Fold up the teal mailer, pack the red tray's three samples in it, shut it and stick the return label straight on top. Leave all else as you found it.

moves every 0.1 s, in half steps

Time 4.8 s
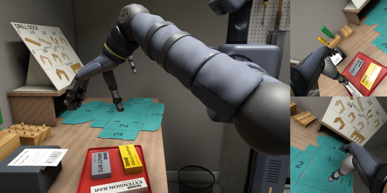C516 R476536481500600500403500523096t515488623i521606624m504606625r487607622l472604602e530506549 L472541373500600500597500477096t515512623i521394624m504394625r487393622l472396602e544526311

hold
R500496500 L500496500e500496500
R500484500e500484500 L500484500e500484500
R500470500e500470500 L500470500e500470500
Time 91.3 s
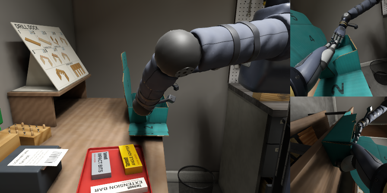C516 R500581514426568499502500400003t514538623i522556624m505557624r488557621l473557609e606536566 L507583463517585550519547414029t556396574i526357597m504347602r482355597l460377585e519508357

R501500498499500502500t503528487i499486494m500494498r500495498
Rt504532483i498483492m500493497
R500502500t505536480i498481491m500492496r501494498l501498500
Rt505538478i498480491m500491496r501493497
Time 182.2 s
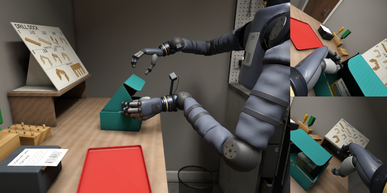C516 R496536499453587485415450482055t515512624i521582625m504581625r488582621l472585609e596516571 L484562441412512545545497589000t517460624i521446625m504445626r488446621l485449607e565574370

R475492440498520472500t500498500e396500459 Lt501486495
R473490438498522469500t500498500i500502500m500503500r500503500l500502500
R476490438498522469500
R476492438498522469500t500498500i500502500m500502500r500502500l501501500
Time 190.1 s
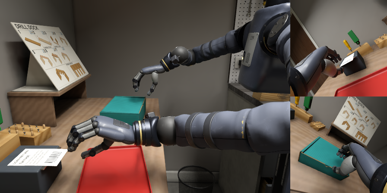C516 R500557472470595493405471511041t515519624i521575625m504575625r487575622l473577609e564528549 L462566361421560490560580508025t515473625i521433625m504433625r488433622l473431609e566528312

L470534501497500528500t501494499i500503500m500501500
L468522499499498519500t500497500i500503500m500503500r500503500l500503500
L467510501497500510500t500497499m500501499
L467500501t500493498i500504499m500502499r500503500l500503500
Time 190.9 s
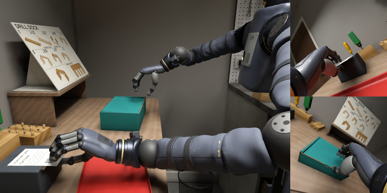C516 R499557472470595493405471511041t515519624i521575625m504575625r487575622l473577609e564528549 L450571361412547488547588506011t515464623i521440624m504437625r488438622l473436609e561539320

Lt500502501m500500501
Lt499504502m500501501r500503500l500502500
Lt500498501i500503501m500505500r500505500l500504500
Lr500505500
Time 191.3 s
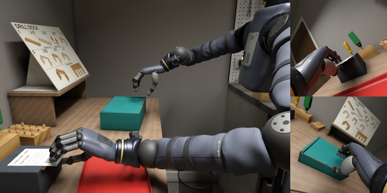C516 R499557472470595493405471511041t515519624i521575625m504575625r487575622l473577609e564528549 L450571361412547488547588506011t515466624i521440625m504439626r488441622l473438609e561539320

Lt500495500i500505500m500505500r500505500l500504500
Lt500495500i500507500m500505500r500505500l499504500
Lt500495500i500506500m500505500r500505500l499504500
Lt500495500i500501499m500503500l500504500
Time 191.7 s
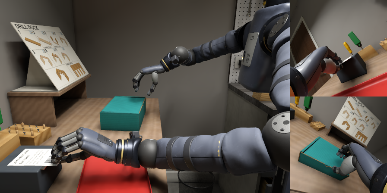C516 R500557472470595493405471511041t515519624i521575625m504575625r487575622l473577609e564528549 L450571361412547488547588506002t515462625i521445627m504445626r488447622l472443609e561539320

Lt500494498i500505498m500501499r500505500l500506500
Lt501489496i499507497m500503498r500502499
Lt502485493i499510496m500504497r500503498
Li499509497r500504498
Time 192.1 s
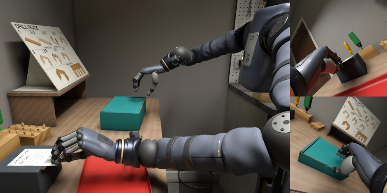C516 R500557472470595493405471511041t515519624i521575625m504575625r487575622l473577609e564528549 L450570361412547488546588506000t515460624i521446626m504445625r487448622l472449609e561539320

Lt501486495i500510497m500505498r500503499l500502500
Lr501503499
Lr501503499
hold
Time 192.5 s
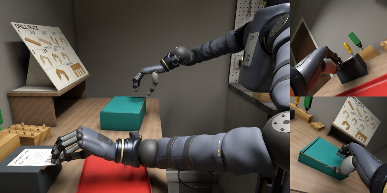C516 R500557472470595493405471511041t515519624i521575625m504575625r487575622l473577609e564528549 L450570361412546488546589505000t515460624i522447626m503446625r488448622l472451609e561539320

R497500500500498500500t500501500i500498500m500498500r500499500l500498500 L500502500
R489500509502484497500t500505499i500499500m500499500 L502492501
R477500518506470495500t500503500i500498500m500497500r500497500l500497500 L504480501
R472500525506464495500t500503500m500499500 L506470502
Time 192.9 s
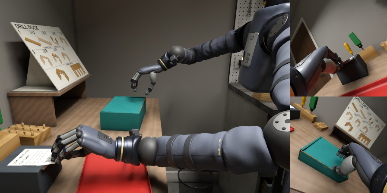C516 R497557474473596492404473499037t515522624i521574625m504573625r487574622l473575609e566525552 L450568361412547488546588505000t516459624i522447626m503447625r488449622l472451609e561538320

R474498526506462495500t500506499i500497500m500498500r500496500l500497500 L509462501
R475498524506462495500t500499500i500501500m501500500 L508458499
R472500522506462495500t500503500i500498500m500498500r500497500l500496500 L507456500
R471500523506464495500t500500501i500498500m500497500r500498500e505462514 L510452500e502470484
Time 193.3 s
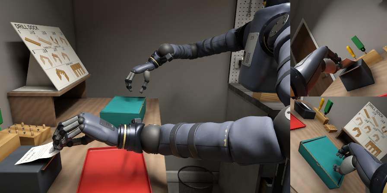C516 R491557479480597490407478470033t515524624i521573625m504572625r487570622l473572609e570519557 L452559361413547488547588506000t515458624i522448626m503447625r488451621l472451609e562534316

R471500523506464495500t500503500i500496500m500495500r500497500l500497500 L516446499e504464481
R472500525506464495500i500496500m500495500 L520442500e510464480
R474500523508462496500t499504500i500496500m500495500r500496500l500497500 L520442502e510468483
R474500523508462496500i500496500 L509448509500504500500e504472488
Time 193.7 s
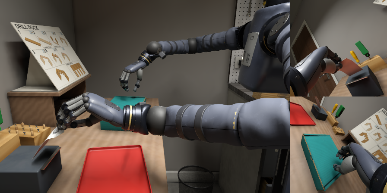C516 R485557484486599491418484444024t515527624i521568625m504566625r487566622l473569609e568511558 L456547362413547488547588506000t515458624i522448626m503447625r488451621l472451609e564526312

R471500523506464495500t500503500i500496500m500497500r500496500l500496500 L492458521500510500500
R472500522506462495500t500503500i500496500m500498500r500498500 L470474542500518500500
R472500522506462495500t500503499i500499500r500497500l500496500 L457486563500522500500
R472502522506462495500t501508498i500498499m500498499 L475496578502516501500
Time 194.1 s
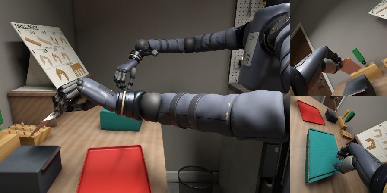C516 R480557489492599492434489426018t515531624i521563625m504563625r487563622l473565609e563511554 L452541369412547497547588501000t515458624i522448626m503447625r488451621l472451609e560526314

R473502520508462496500t500503500i500496500m500496500r500496500l500497500 L503498588502508501500
R476500520508466496500i500497501 L524500594
R480498518505470496500t499500502i500498501 L533500595e467536543
R486498512504478498500t500501500 L535502595500498500500
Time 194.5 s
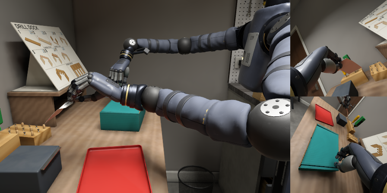C516 R474557493498600496456495410011t515534624i521560626m504559625r487559622l473562609e555512546 L453540389412547502547588499000t515458624i522448626m503447625r488451621l472451609e553535323

R490500507504486498500t501508498i500496499m500497499 L534502596
Rt500501500i500499500m500499500 L534502596
R499500502500498500500t500498500 L534502596e468542568
Rt499496501 L535500595500498500500e468538575
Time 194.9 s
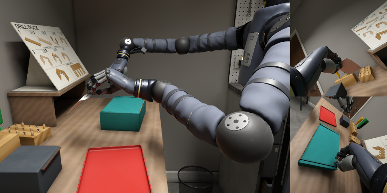C516 R472557495499600497465497406006t515537624i521558625m504558625r487559622l473562609e553511543 L461541413412547501547588500000t515458624i522448626m503447625r488451621l472451609e546545337

Rm500501500 L534500596e471538581
L534502596t501489496i498509496m501504498e478536585
L534502596500498500500e480534589
L534502593e483530592
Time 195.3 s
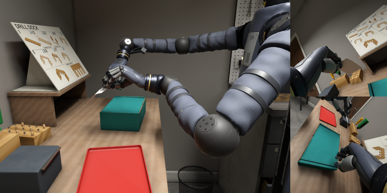C516 R472557495499600497465497406009t515535624i521559626m504558625r487559622l473562609e553511543 L469541434412547500547588500000t515458624i521448626m504447625r488451621l472451609e541554356

L533502595e488524592
L534502596e493518596
L534502593500498500500e497514596
L531500587e500510589
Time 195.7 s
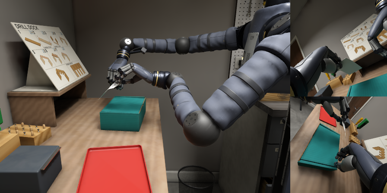C516 R472557495499600497465497406009t515535624i521559626m504559625r487559622l473562609e553511543 L476542455412547499547588501000t515458624i521448626m504447625r488451621l472451609e539558377

L528500577e504506577
L520500554500500500500e505502555
L513502534
R500500500 L507500515500500500500
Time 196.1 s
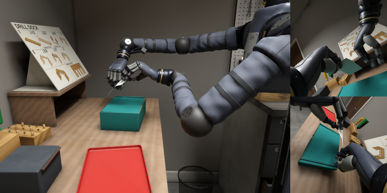C516 R472557495499600497465497407009t515535624i521559626m504559625r487559622l473562609e553511543 L481542468412547498547588501000t515458624i521448626m504447625r488451621l472451609e540559390

L502500504
hold
hold
L500514503
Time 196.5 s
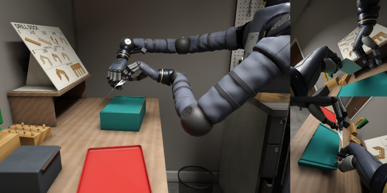C516 R472557495499600497465497406009t515535624i521559626m504559625r487559622l473562609e553511543 L481542469412547498547588501000t515458624i521448626m504447625r488451621l472451609e540559391

L502528504
L504534505
L505532504
L512528501500500497500
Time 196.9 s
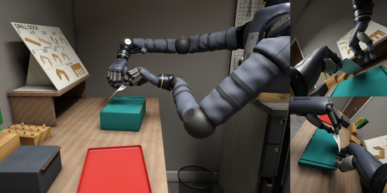C516 R472557495499600497465497407009t515535624i521559626m504559625r487559622l473562609e553511543 L482549470412547498547588501000t515458624i521448626m504447625r488451621l472451609e542561391

L521524498500500493500
L524522498500500493500e510508497
R501500496 L522524496500500493500e508508496
R498502486 L520526497500500493500e512510497
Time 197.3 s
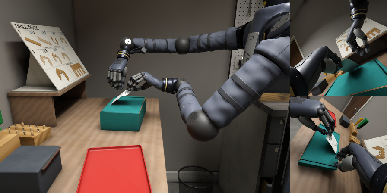C516 R472557495499600497465497407009t515535624i521559626m504559625r487559622l473562609e553511543 L487554469414551498551586501000t515458624i521448626m504447625r488451621l472451609e545563390

R495504472 L518528498499500494500e514510498
R493508458 L517526497501500496500e511510498
R494510446 L512522497501500496500
R493510441 L508516499501500496500
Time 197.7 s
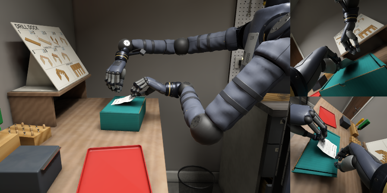C516 R471558488499600497465497406009t515535624i521559626m504559625r487559622l473562609e550512538 L490559469416554498554584501000t515458624i521448626m504447625r488451621l472451609e547565389

R492510443 L506510499500500497500
R493510448 L503506500
R494508454e484498474
R496504465e487492481
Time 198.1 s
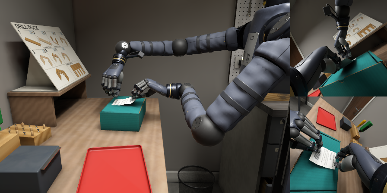C516 R469561474500600497465497406009t515535624i521559626m504559625r487559622l473562609e547513532 L491562469417556498556583501000t515458624i521448626m504447625r488451621l472451609e548566389

R496502478e494496488
Re496500495
R500500497
hold
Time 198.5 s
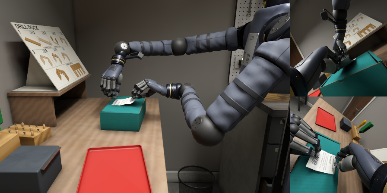C516 R469561471499600497465497407009t515535624i521559626m504559625r487559622l473562609e546512530 L491562469417556498556583501000t515458624i521448626m504447625r488451621l472451609e548566389

hold
hold
L502500501500496500500
R502502501 L501500506500494500500
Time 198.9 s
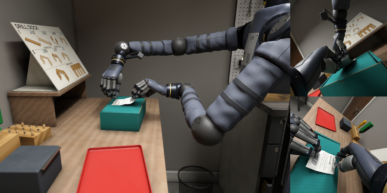C516 R469561471499600497465497407009t515535624i521559626m504559625r487559622l473562609e546512530 L491562469417556497556583502000t515458624i521448626m504447625r488451621l472451609e548566390

R500510503 L501500506500496500500
R500520503 L500500503500496500500
R499526502
R499528502
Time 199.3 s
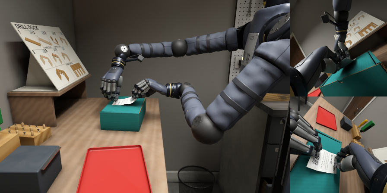C516 R469565472499600497465497407009t515535624i521559626m504559625r487559622l473562609e546515530 L491562470417556495556583503000t515458624i521448626m504447625r488451621l472451609e549566392

R500526503500498500500
R500524503 Lt501492497i499506498
R500524503 Lt500497499i500502499m500502499
R500526500 Lt500501500i500499500m500499500r500499500l500499500
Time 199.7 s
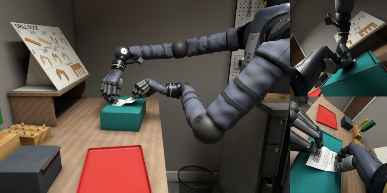C516 R469567472499600497465497406007t516537624i521559626m504559625r487559622l473562609e546516529 L492562470417556495556583503000t515459624i521448626m504446625r488451621l472451609e549566392

Lt500502500i500497500m500498500r500497500l500497500
Rt499498501 Lt500503500i500496500m500497500r500496500l500496500
Rt499497501i500499500 Lt500504500i500495500m500495500r500495500l500495500
Lt500505500i500494500r500491500l500492500
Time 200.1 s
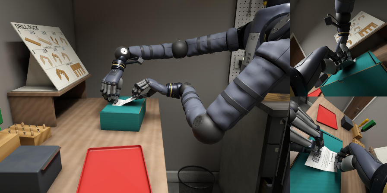C516 R469567472499600497465497406007t516537624i521559626m504559625r487559622l473562609e546516529 L492562470417556495555583503005t515463624i521444625m504443625r488447621l473447609e549566392

Lt500505500m500497500
Lt500504499r500495501l500493500
Rt499497501
Ri500500499 Lt500504499i500497500m500497500r500497500l500495500
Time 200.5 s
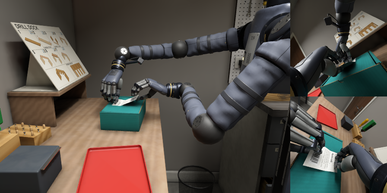C516 R469567472499600497465497406007t516536624i521558626m504559625r487559622l473562609e546516529 L492562470417556495555583503014t515469624i521439625m504440625r488439622l473438609e549566392

Rt498496501 L500500500t500504500r500497500
Rt498496502 L504500498500502497500t500504500i500497500m500497500r500496500l500496500
Ri500501501 L520500492500502490500
L538498488501502481500m500498500
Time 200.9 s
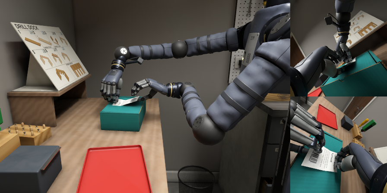C516 R468567472499600497465497406008t519536625i521558625m504559625r487559622l473562609e546516529 L493562469419558495558582503022t517473624i521436625m504436625r488435622l473433609e549567391

L556498484502504477500i500499500m500499500e518512488
Rt492494501 L560506482502504477500t498499500
Rt492493501 L546534484500504483500t499498500
L531556491499506492500
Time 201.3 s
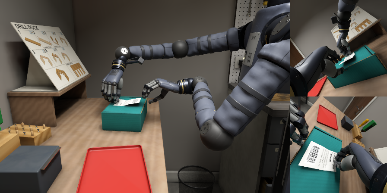C516 R469567472499600497465497406007t518537624i521559626m504559625r487559622l473562609e546516529 L506565465428570499570572502022t515473624i521435625m504435625r488435622l473433609e555570388

Rt492493501 L515564493498512496500t500498500
Rt492493501 L499560494500520497500e502500450
R502526504t492492501 L487546498501518498500
R508526503t492492501 L480528500500510500500
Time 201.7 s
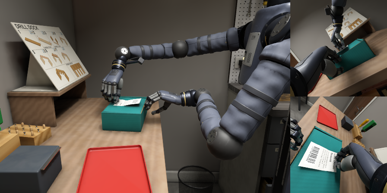C516 R469567471499600497465497406007t517537624i521559626m504559625r487559622l473562609e546516529 L508576464429570505570571494021t515471624i521435625m504435625r488435622l473433609e557571379

R522526504t493492501 L483516503
R535528503 L486510502
R543526502 L487506501500500497500m500496501
R547526500t502491502 Lm500494502
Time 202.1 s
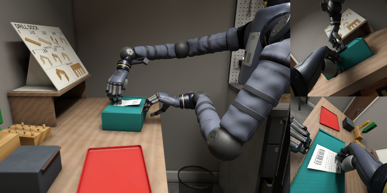C516 R476567471498600497465496406006t505537623i521558625m504558625r487559622l473562609e550517536 L507578464429570508570571492018t515471624i521435625m504440623r488435622l473433609e556571378

R548526498t504491502 Lm500493503
R552528500t505491502i501501500 Lm500492503
R552528500t507492502i501502500e524500532 Lm500491503
R550526499t508491503e522500528 L489506502m500490503
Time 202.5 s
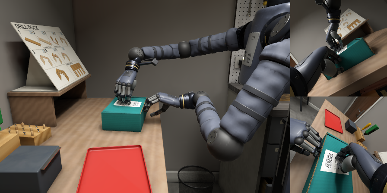C516 R485568470497600497465496406006t505536622i521557625m504558625r487559622l473562609e554517543 L507578464429570508570571492018t515471624i521435625m504439624r488435622l473433609e556571378

R546522498t512493503r500498500l500497500
R537518500t511497502i500499500r500495500l500494500 Lm499489503
R518504503501500496500i500501500m500501500r500497500l500497500 Lm499489503
R495492504t506495501i500504500m500504500r500505500l499505500 Lm500489504
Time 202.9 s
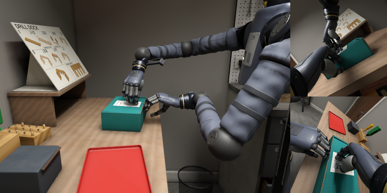C516 R492568470498600498466497406008t512536623i521558625m504558625r487555622l473557609e557516547 L507578464429570508570571492021t515471624i521435625m504435625r488435622l473433609e556571378

R478484504t503494501i500506500m500506500r500509500l500507500
R469480502t500495501i500505501r500509500l500508500
R463488503t500495501i500505501m500505501r500507500l500507500 Lm500499500
R458496504t500496500i500504500m500504500r500505500l500506500 Lm500500499
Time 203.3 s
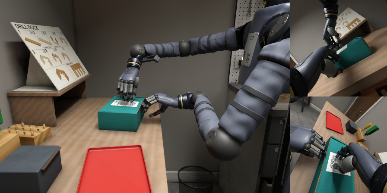C516 R486565470499600497465497406021t515529625i521565626m504565625r487565622l473567609e554515543 L506578464430571508570571492024t515471624i521435625m504428628r488435622l473433609e556571378

R456500506t500495500i500505500m500505500r500505500l500506500 Lm500504498
R458500504t500498500i500502500m500502500r500502500l500502500 Lm500506498
R458502504t500495500i500505500m500505500r500505500l500505500
R458502504t500497500i500503500m500503500r500503500l500503500
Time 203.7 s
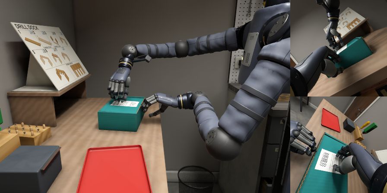C516 R476565471499600497466497406030t515524625i521569625m504569625r487570622l473572609e550516536 L505578465430571508570571492021t515471624i521435625m504434626r488435622l473433609e556571378

R465508504t500495500i500505500m500504500r500504500l500504500
R473518503e486500475 Lm500501500
R484524501m500502500r500502500l500502500
R494522501
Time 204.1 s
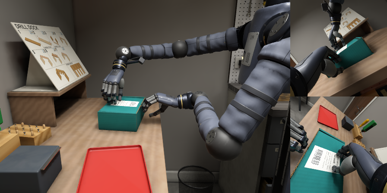C516 R470567472499600497465497406039t516520625i521574625m504573625r487574622l473576609e547516531 L506578464430571508570571492021t515471624i521435625m504435625r488435622l473433609e556571378

R513526499
R528526498t498501500
R541528498
R548526498
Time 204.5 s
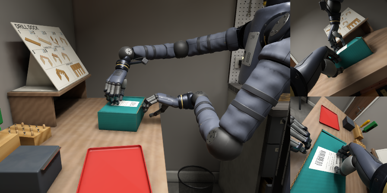C516 R473567471498600498465498406038t508521623i521574625m504574625r487575622l473576609e549516535 L506578464430571508570571492021t515471624i521435625m504435625r488435622l473433609e556571378

R554526497t510497501
R555526495t512496501
R555526495t513495502e525508533
R552526496t513495502e525502533
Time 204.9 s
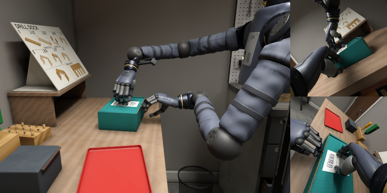C516 R484568470497600498466497406037t510522623i521574625m504574625r487575622l473576609e554516542 L506578464430571508570571492021t515471624i521435625m504435625r488435622l473433609e556571378

R548524498t513495502e521508525
R546526498t513494502e522512524
R537524497t512493502
R527524500t512493502
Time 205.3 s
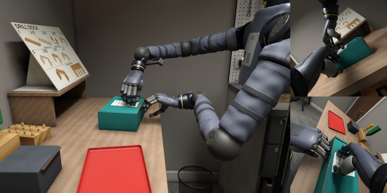C516 R492568469498600498466498406037t514522624i521574625m504574625r487575622l473576609e557515546 L506578464430571508570571492021t515471624i521435625m504435625r488435622l473433609e556571378

R517524500t511492502
hold
Rt509493501
Rt508494501
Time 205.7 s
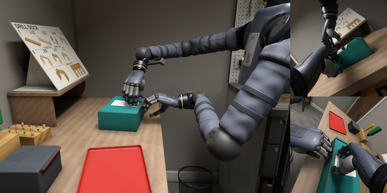C516 R493568469498600498466498406040t518519625i521574625m504574625r487575622l473576609e557515547 L506578464430571508570571492021t515471624i521435625m504435625r488435622l473433609e556571378

Rt506494500
hold
Rt505494500
Rt504495501 L496502502
Rt503495501
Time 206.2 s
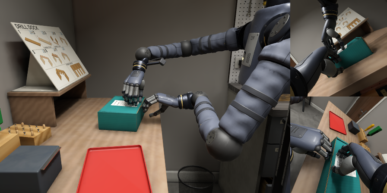C516 R493568469498600498466498406040t518519624i521574625m504574625r487575622l473576609e557516547 L506578464430571508570571492021t515471624i521435625m504435625r488435622l473433609e556571378

hold
R508524503t503495501
Rt502495501
hold
Rt502495501
R506524505t502495501
Rt501495501
hold
Rm500501501
hold
R504510505t501492501i500502500m500504501r500502500l500503500 L499500502
